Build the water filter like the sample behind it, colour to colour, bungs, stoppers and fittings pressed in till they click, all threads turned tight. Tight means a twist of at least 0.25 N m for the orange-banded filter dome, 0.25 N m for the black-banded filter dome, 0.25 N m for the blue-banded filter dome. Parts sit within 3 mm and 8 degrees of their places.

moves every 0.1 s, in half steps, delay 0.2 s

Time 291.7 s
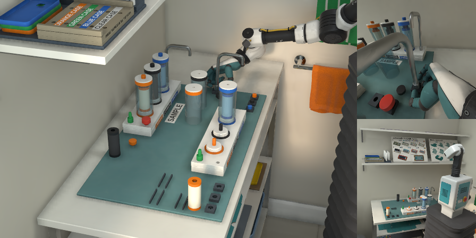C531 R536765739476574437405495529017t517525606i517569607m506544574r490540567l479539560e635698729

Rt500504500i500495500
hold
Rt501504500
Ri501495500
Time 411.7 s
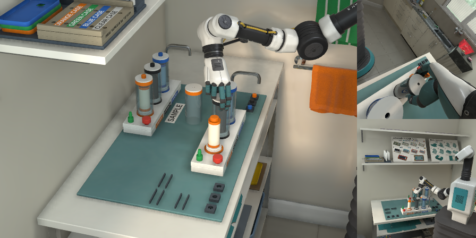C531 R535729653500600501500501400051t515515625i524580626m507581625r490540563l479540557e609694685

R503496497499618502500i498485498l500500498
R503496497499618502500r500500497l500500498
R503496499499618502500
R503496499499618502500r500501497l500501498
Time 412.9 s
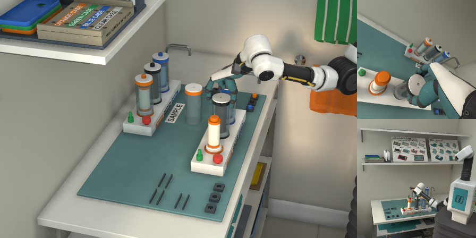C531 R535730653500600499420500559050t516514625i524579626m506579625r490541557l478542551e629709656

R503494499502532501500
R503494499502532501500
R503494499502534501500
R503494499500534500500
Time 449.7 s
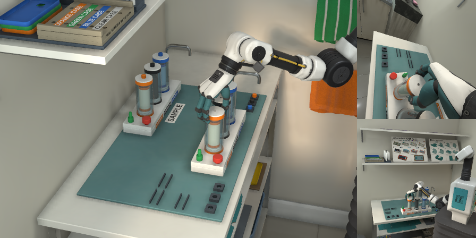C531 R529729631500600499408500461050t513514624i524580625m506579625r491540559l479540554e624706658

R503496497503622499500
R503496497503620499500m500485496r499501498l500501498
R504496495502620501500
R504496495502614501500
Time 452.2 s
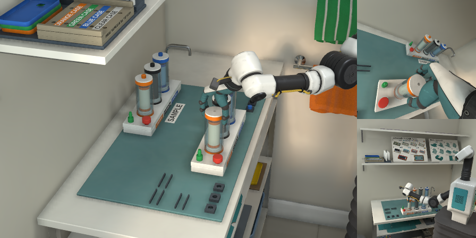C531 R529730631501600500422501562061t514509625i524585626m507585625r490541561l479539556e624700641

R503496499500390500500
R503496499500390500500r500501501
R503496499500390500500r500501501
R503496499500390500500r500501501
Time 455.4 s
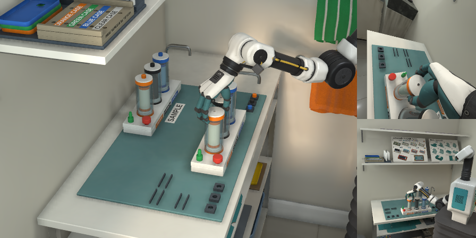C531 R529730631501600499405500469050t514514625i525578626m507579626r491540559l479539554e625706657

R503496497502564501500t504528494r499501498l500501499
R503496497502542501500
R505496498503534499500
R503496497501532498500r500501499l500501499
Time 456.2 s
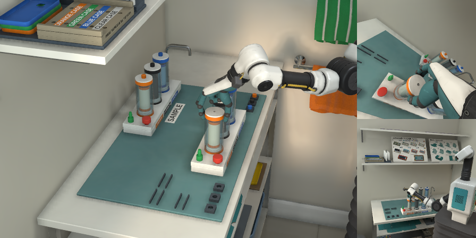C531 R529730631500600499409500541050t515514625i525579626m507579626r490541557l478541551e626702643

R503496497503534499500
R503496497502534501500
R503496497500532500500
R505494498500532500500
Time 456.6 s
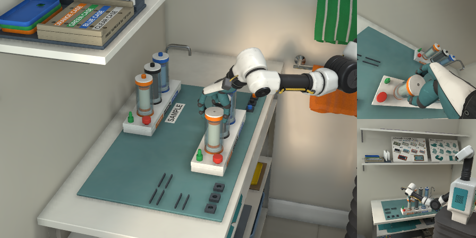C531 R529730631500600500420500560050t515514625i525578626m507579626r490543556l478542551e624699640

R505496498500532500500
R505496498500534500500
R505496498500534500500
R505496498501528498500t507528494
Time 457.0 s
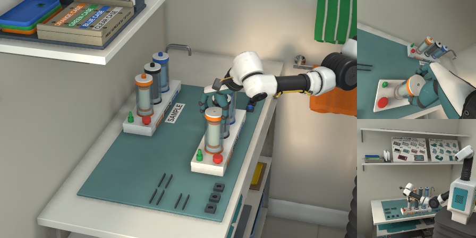C531 R529730631499600500435500576050t512514624i525578626m507580626r490543556l478542551e621695638

R505496498501520498500t510528494i497485497
R507494499500516500500
R504496500500498500500
Rt513529494i496485497m498482495
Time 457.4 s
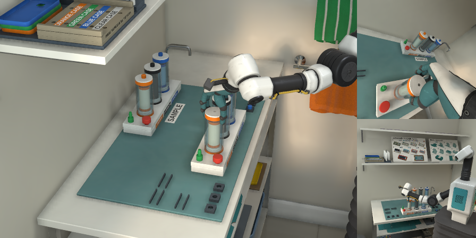C531 R529730631499600500447500585050t510514624i526578625m508580625r490543556l478542551e618692637

hold
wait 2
R503496499500502500500t510524496i497488498m499486497
R503496499500500500500t504509499i499495499m499495499
R504496500500496500500t500499500i500501500m500501500
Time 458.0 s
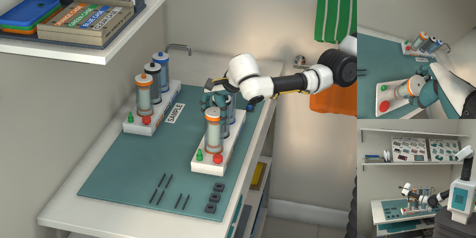C531 R529730631500600500443500582050t511514624i525578625m507580625r490543556l478542551e619693637

R504496500500488500500t500497500i500503500m500503500
R503496499500464500500t500495500i500505500m500505500
R503496499500436500500t502489500i500512500m500512500r500498503l500499501
R504496500502416501500t503491500i499511500m500509500r500498506l501498505
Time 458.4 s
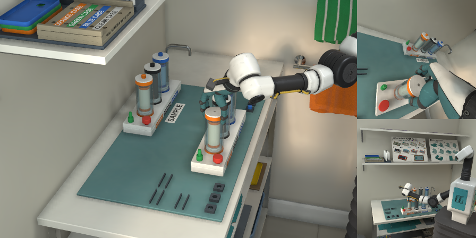C531 R529730631500600500438500578055t511511624i525580625m507582625r490543556l478542551e620695638

R504492500501416503500t503495500i499507500m499505500r500499505l500498504
R503480499499444502500i499501500r500499503l501499506
R503460499500476500500t501501500r500500502
R502428501r500500502l501500504
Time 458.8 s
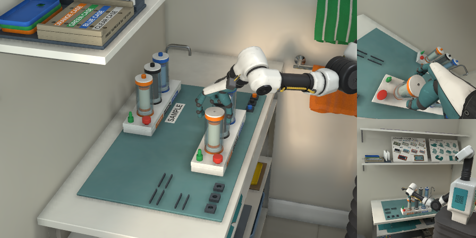C531 R529729631499600500407500537074t514502624i524591626m507591626r490541561l478540555e626703644

R506406507500506500500r500500502l500500502
R518416532500522500500r500500502
R530444555500538500500r500500502l500500501
R529474557500538500500r500500502
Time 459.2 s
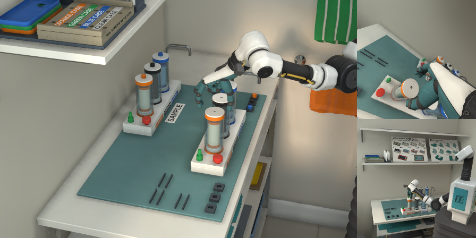C531 R529716632499600500406500534073t515503624i524591626m506591626r490541563l479539559e623700643

R522490543500528500500
R513498521502516501500
R506498507
hold
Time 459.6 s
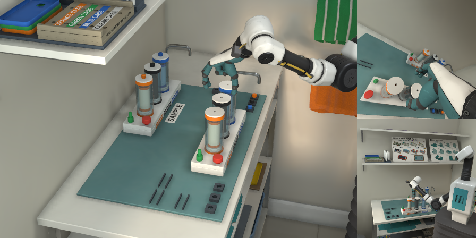C531 R534711642499600499416500554073t515503624i524591626m506591626r490540565l479539559e623701646

hold
hold
hold
R501496498
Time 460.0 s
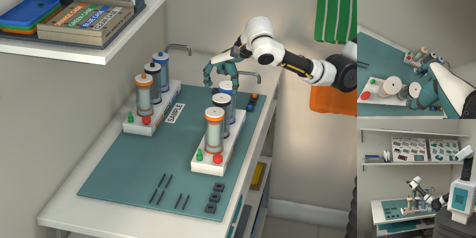C531 R534711643499600500417499556073t515503624i524591626m506591626r490540565l479539560e623701645

R501496498
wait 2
Ri500501500m500498500
Rt500497500i498504500m499487497
Rt500491500i495510500m499465481
Rt501487499i493513498m500459463
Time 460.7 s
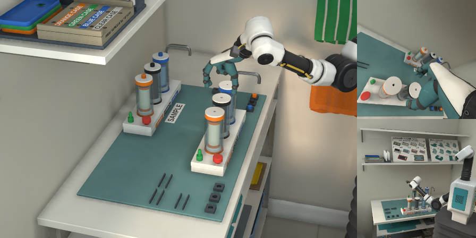C531 R534711643499600500417499556073t515503624i524591626m506590626r490540565l479539560e623701645

Rt500488499i493510498m501468454
Ri496505498
hold
Rm500499495
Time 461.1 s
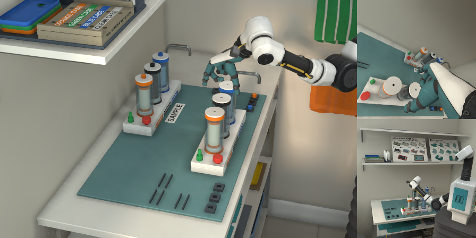C531 R534711643499600500417499556071t515489623i516605624m506546584r490540565l479539560e623701645

hold
hold
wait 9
R495496511500492500500t501514501i500492500
R486498527500482500500t501516500i500489500
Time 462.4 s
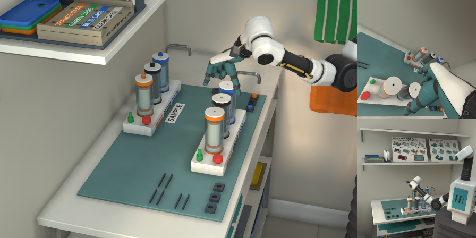C531 R534711643499600500417499556069t515488623i515601625m506544574r490540565l479539560e623701645

R473502556500466500500t501515499
R464506576500452500500t500510493i500490490
R459506591500442500500t500511486i500488483
R463508593500438500500t500510485i501489484
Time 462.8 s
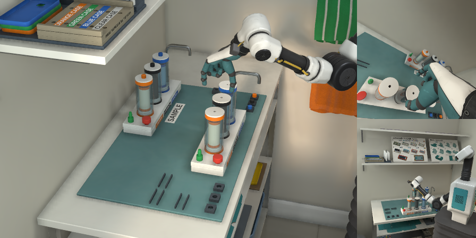C531 R531712648499600500411499545049t516503624i515591625m506544574r490540565l479539560e621702652

R470506592499436502500t501511488i501491490
R479506587499436502500t501512494i501490497
R489504583499436502500i501493499
R495506579499436502500t500503500i501495500
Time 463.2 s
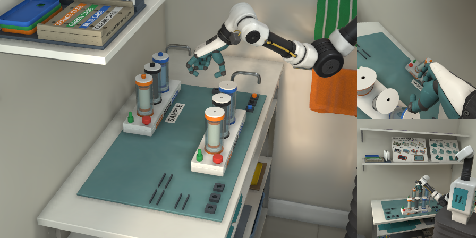C531 R522714669500600500400500500027t516518607i516575608m506544574r490540565l479539560e617701686

R505508577497434501500i500497500
R511508573498434499500t500499500
R520506568498436499500t500501500
R528506565499434502500t500501499i500497499
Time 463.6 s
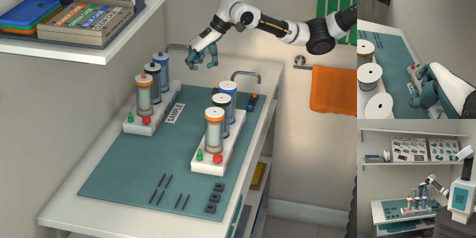C531 R521716685499600499410499456018t517523607i517568608m506544574r490540565l479539560e618692710

R538508563499434502500t501508498i502491497m500500498r500500498l500500498
R546508560498434499500t500503499i500497499m500500499r499500500l500499500
R555506553498436499500t500501501i499502501m500500501r500500501
R561506549498436499500t500498501
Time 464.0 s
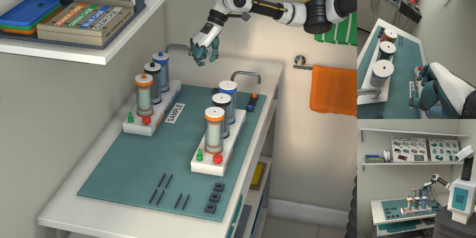C531 R527718698499600499438499422011t517527605i518563606m506544573r490540565l479539559e619682722

R572508545500434500500i499504501m500500501r500500501
R578512541500434500500
R577534534500442500500
R573558528498450499500
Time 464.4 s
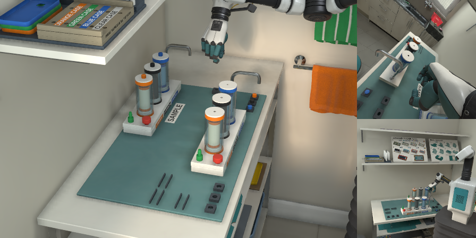C531 R539721708500600498478498403014t517526606i517567608m506544574r490540566l478538559e621676729

R565584520499458497500
R559596515501464498500
R556602512500466500500
R556600512500468500500
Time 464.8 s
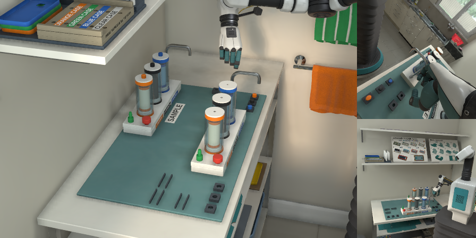C531 R551731714500600498508498400014t517526606i517568608m506544574r490540566l478538559e624677730

R555596509500470500500
R553586508500472500500
R541564505502478501500
R527540503502486501500
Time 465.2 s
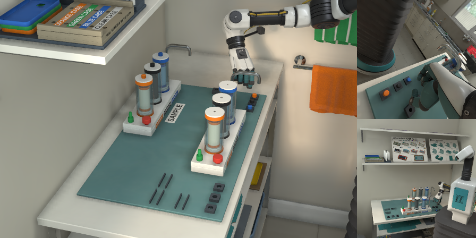C531 R563754716501600497532497405014t517526606i517568608m506544574r490540566l478538560e627687724

R515516500
R507502499
hold
hold
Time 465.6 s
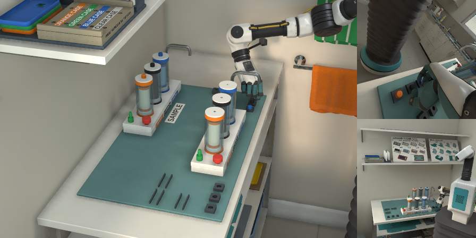C531 R568762717501600498540497408014t517526606i517568608m506544574r490540566l478538560e628690723

hold
hold
R500496496
hold
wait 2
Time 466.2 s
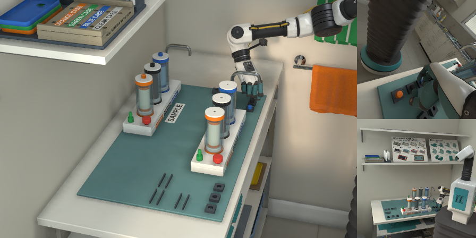C531 R567762717501600498540497408014t517526606i517568608m506544574r490540566l478538560e627690722

R503498499
R502504501
R502514501
R502520501
R503518499
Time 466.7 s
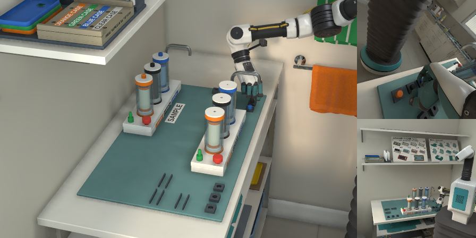C531 R567763717501600498540498408014t517526606i517568608m506544574r490540566l478538560e627690722

R501512498
hold
R503498497
hold
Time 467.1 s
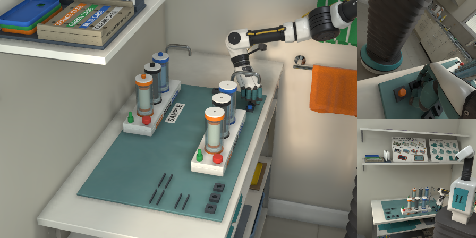C531 R567767717501600498540497408014t517526606i517568608m506544574r490540566l478538560e624691718

hold
hold
Rt500505500i500495500
hold
hold
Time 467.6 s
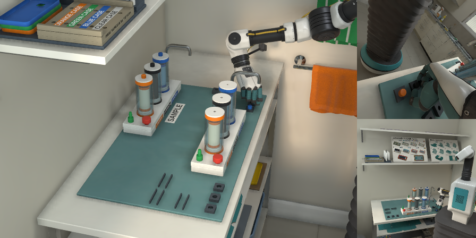C531 R567767717501600498540497408014t517526606i517568608m506544574r490540566l478538560e625691718

Ri501495500
Ri500495500
Rt500497500i500495500
Rt500496500i500495500
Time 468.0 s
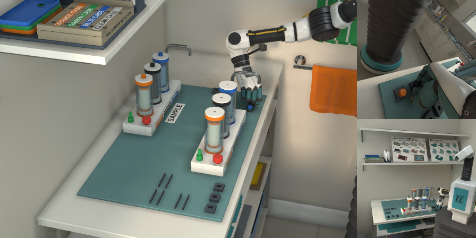C531 R567767717501600498540498408006t517531606i518562608m506543574r490540566l478538560e625691718

Rt500500499i500499499
Rt501505499i501497498m500500499r500500499l501501499
Rt501508497i501495496m500500497r500500497l501501497
Rt501508497i501494496
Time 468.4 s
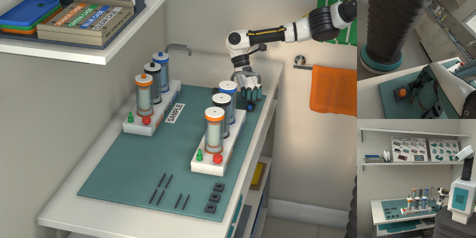C531 R567767717501600498540498408007t517529606i518558608m506543574r490540566l478538559e625691718

Rt500507497i501492496m500500497r500500497
R503494499m500500497r500500497l501500498
R503492499m500500497l501500498
R503488499m500500497r500500497l500500498
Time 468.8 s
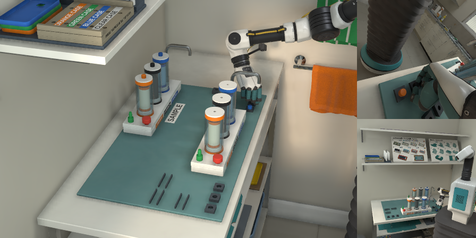C531 R567767717501600498540498408003t518533606i518559608m506543571r490540563l479539557e625691718

R503484497m500500497r500500497l500500498
R502478496
R502470495i502491495m500500497r500501497l500501498
R499454488
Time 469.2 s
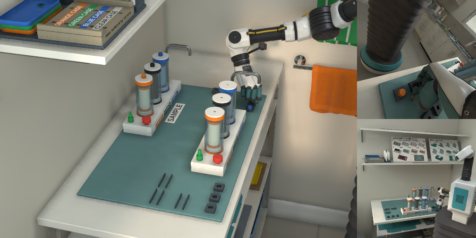C531 R567765718501600498540498408003t518533606i518559608m506544567r490540559l479540554e626691720

R494430480500502500500
R489410471500504500500m500501498r500501499l500501499
R485396465500506500500
R485392460500506500500
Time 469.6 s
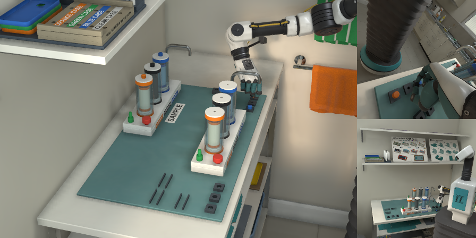C531 R566755715501600498539498408003t518533606i519559608m506544565r490541557l478540552e629687727

R483392460500506500500m500501499r499501499l500501499
R482394457498506499500
R477396453498508499500
R473404442498510499500
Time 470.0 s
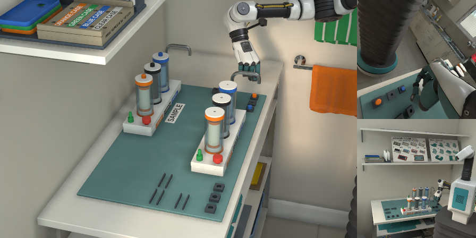C531 R562734708501600499536498407004t518533606i519559608m506545563r490542556l478542551e628678733

R468418429500510500500
R461440415500512500500
R456464403500514500500
R451488399500516500500
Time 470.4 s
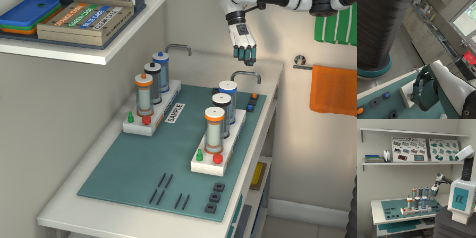C531 R557717696501600498529498404004t518533606i519559608m506545562r490542556l478542551e622679728

R452506397500516500500
R452516397500516500500
R454518398499516502500
R454520403499514502500
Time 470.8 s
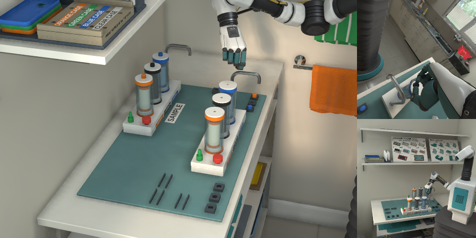C531 R546715676501600498519498402004t518533606i519559608m506545562r490542556l478542551e613688707

R458520409501514503500
R467518426502510501500
R479514449501508503500
R490508474
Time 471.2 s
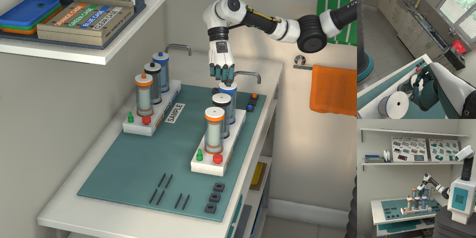C531 R537720657501600498509498400004t518533606i519559608m506545562r490542556l478542551e607690687

hold
R503498499
R503498499500500500500
hold
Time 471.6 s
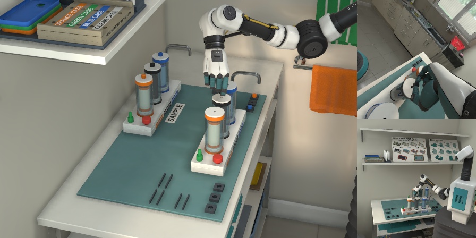C531 R535722652500600498507498400004t518533606i519559608m506545562r490542556l478542551e606690684

hold
R503500499
R504502502498500499500
R504508502
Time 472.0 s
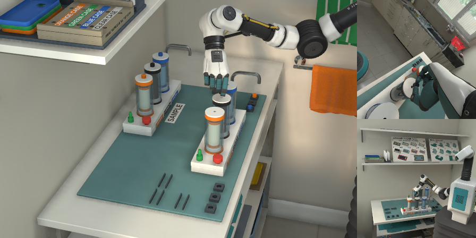C531 R534722652501600498507498400004t518533606i519559608m506545562r490542556l478542551e606690684

R502510501
R503510497
R503508497
hold
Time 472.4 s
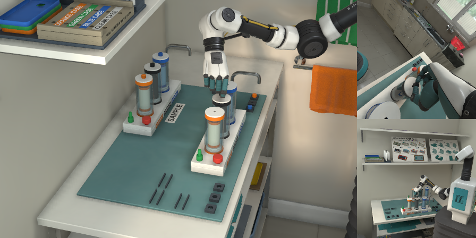C531 R534725653501600497507497400004t518533606i519559608m506545562r490542556l478542551e607691684

hold
hold
hold
hold
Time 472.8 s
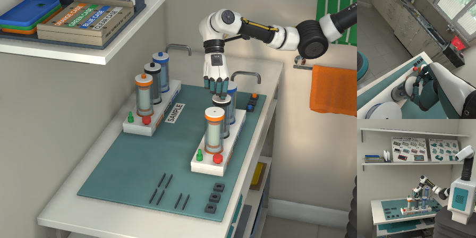C531 R535726653501600497507497400004t518533606i519559608m506545562r490542556l478542551e607691684

R503498499t501513493i503484489m500499502r500500501l501499501
R503502499t503524485i506475480
R503506499t504529479i507471474
R502510501t504530479m500500499r500501500
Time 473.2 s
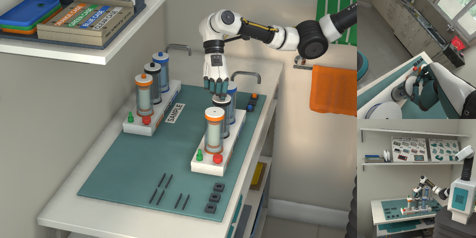C531 R535726653501600497507497400003t518533606i519559608m506545564r490542557l478541552e607691684

R502514501i508470473r500501499l500500499
R502518501
R502522501l500501499
R502526501
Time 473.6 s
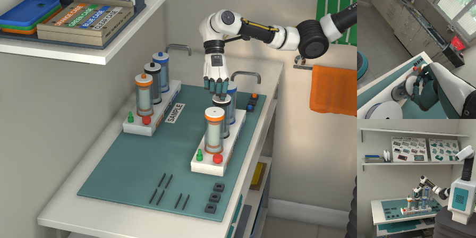C531 R535726653500600497507497400003t517535605i518561608m506545563r490543556l478541551e607691684

R502528501t505529479i508469476
R502532501
R502536501
R497500497500500500500
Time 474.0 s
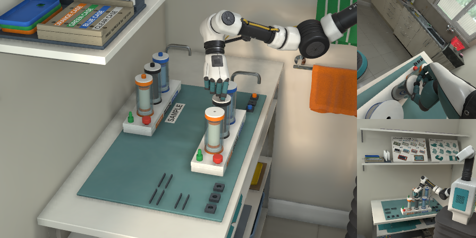C531 R535727653500600496507496400003t517536604i518562606m506545563r490543556l478542551e607691684

hold
hold
hold
hold
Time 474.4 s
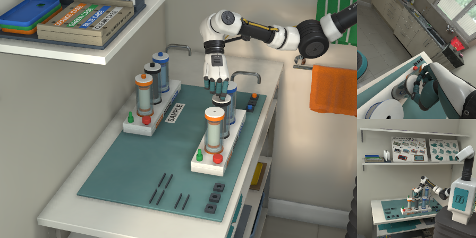C531 R534727654500600496507496400002t518537605i518563607m506545563r490543556l478542551e607691685

hold
R499500497t503523485i506472482
R501498498t501510495i502488495
R501496498t500499500i500501500
R501494498t500497500i499504499
R500482500t500496500i499506499
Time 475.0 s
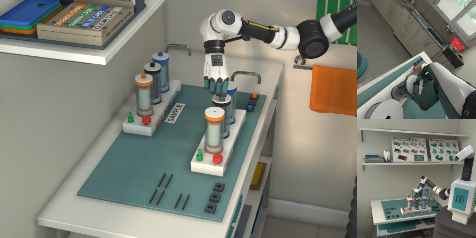C531 R534726653500600496507496400002t518536606i518561608m506545563r490543556l478542551e607691685

R504466502t499490502i499508500m500499505r500500503l500499501
R513448515500498500500i499503501m500498507r500500504l501498505
R525440533500494500500t499494500m500498507r500499504l500498504
R539450564501488498500i500499500m500500506r500498507l501498506
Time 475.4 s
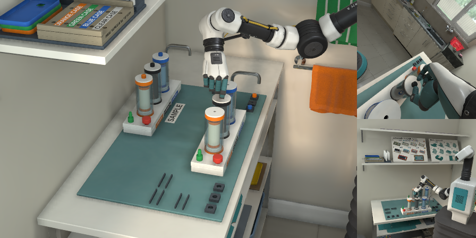C531 R534723654500600496507496400012t518529606i517569607m506544565r490543557l478542551e607690687

R551468586503484499500m500501504r500497504
R558478600503482499500m500501503r500498503l501499504
R562480602500480500500r500500502
R562484602500480500500m500500501r500500502
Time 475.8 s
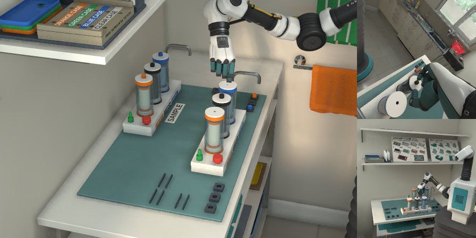C531 R542714667500600497515497401015t517526606i517568608m506543573r490540564l479539558e611688704

R561490599501480498500
R555504593501482498500
R550520584501484498500
R542548572500486500500
